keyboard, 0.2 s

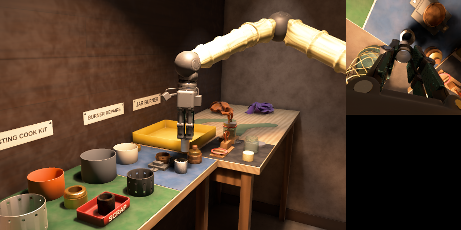R 46 286 1006, -1 100 -1, 17 1 98, 27. Base. Camera 1298, 0 22 98, 100 -1 0

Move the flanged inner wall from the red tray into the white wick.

> d3 w4 x5
